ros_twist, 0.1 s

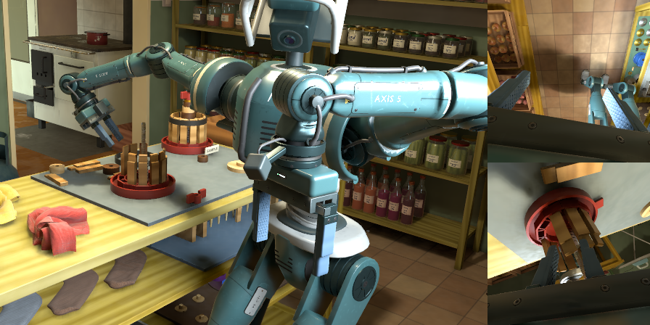R 132 -655 949, -41 50 -76, -89 -39 23, 33. L 410 430 1100, 0 0 -100, 0 -100 0, 110. Base. Camera 928 970 1446, -60 -75 -29, -79 61 6

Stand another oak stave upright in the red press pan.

right_twist: {linear: {x: 0.005, y: -0.035, z: -0.042}, angular: {x: -1.26, y: 1.05, z: -0.83}}
right_gripper: {position: 0.033}
left_twist: {linear: {x: 0.000, y: 0.000, z: 0.000}, angular: {x: 0.00, y: 0.00, z: 0.00}}
left_gripper: {position: 0.110}
cmd_vel: {linear: {x: 0.000, y: 0.000}, angular: {z: 0.00}}
